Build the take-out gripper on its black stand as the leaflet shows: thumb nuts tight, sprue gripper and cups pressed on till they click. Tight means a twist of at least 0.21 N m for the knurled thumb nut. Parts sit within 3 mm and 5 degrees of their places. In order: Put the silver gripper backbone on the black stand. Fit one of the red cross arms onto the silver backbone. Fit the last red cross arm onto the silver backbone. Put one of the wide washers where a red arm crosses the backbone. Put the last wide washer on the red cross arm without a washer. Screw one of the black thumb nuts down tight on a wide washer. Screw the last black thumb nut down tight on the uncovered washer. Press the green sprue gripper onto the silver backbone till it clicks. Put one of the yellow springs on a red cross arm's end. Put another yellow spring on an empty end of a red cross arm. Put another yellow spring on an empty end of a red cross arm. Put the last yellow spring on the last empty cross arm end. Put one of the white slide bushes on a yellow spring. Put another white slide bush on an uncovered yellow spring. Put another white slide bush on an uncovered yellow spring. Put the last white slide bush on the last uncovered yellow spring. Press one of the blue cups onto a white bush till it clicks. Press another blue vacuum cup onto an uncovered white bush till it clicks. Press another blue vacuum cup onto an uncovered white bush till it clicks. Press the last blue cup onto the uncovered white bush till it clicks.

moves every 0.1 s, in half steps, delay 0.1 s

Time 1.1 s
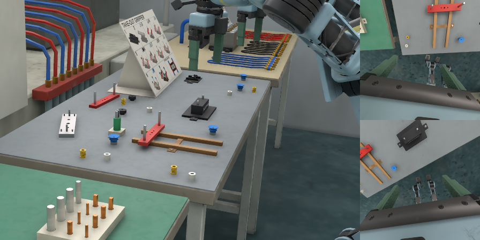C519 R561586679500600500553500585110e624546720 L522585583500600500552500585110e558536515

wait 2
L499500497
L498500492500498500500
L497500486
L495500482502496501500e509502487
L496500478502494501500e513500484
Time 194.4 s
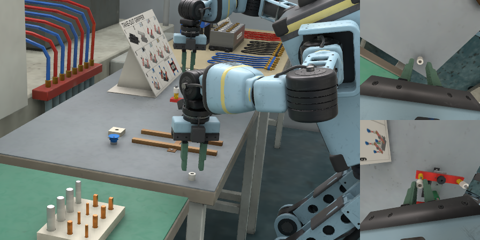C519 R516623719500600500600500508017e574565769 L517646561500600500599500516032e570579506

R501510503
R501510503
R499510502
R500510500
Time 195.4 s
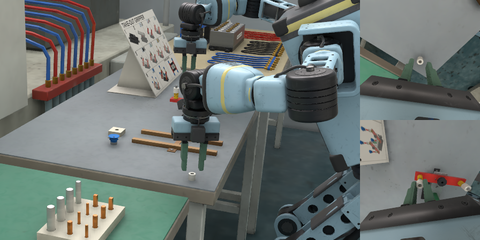C519 R516626719500600500600500508017e574566769 L517646561500600500599500516032e570579506

R500522500 L500522500501500498500
R500522500 L500522500
R500516500 L500520500
R500508500 L502514501
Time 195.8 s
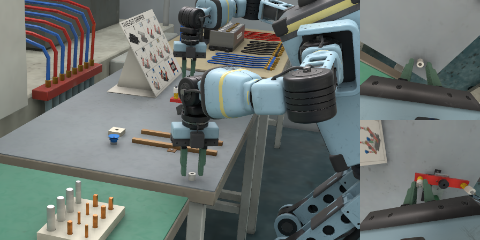C519 R516630719500600500600500508017e574568769 L517650561500600500599500516032e570579507

R500504500 L500506500
L500502500
R500502500500500500512 L500500500500500500478
L500500500
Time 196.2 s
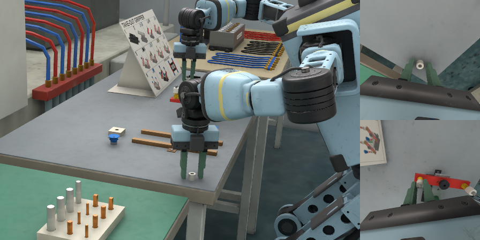C519 R516631719500600500600500508017e574568769 L517651561500600500599500516032e569579507

R500502500
hold
R502496501 L500496500
R506478506 L501474506
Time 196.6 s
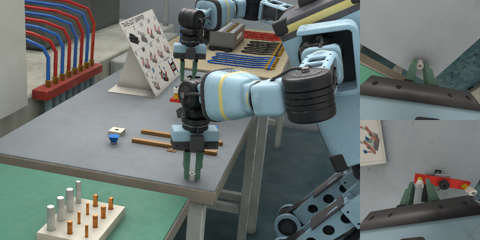C519 R516631719500600500600500508029e574569769 L517651561500600500599500516017e569579507

R514462514500500500517 L502454518
R536464536 L507452550
R555480558e564488545 L511462584
R566502570 L514470605e417508534
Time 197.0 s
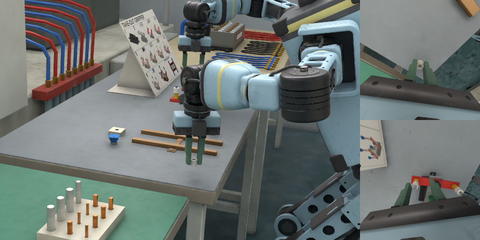C519 R522624724500600500600500508046e578566773 L519643569500600500599500516017e567579508

R568522572 L514476608e408502547
R570530571 L513478607e406494555
R570530571 L514482608
R570530571 L514480608
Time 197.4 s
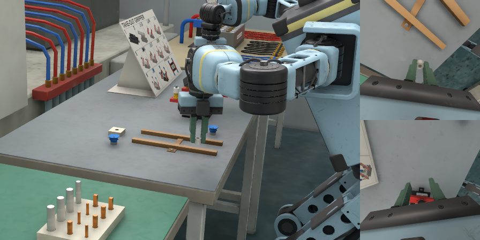C519 R537629740500600500600500508046e596568784 L521638592500600500599500516017e548580517

R568528572 L514480608500500500500
R568528572 L513478607
R567530569 L513478607e425490601
R569530570 L514480608e433486607
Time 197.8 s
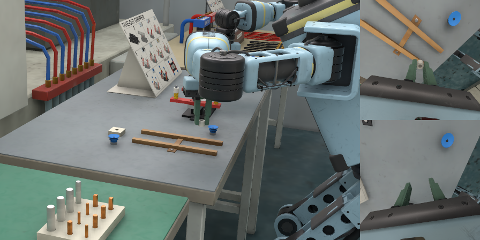C519 R553636757500600500600500508046e622574791 L525632618500600500599500516017e525579542

R566528570 L514480608e443486611
R563528564 L513480607
R556524557 L513478607
R540518544500500500500 L514480608
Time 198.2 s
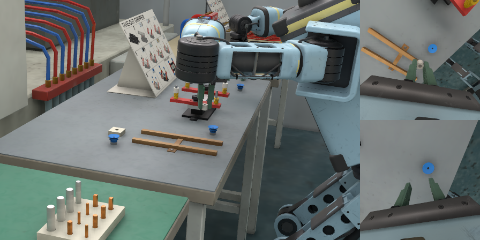C519 R566641769500600500600500508046e637578791 L528628639500600500599500516017e516577560

R526512529 L513480607
R513506513 L512480604e493478608
R504502505 L512482597e500482601
L511486582e503490582
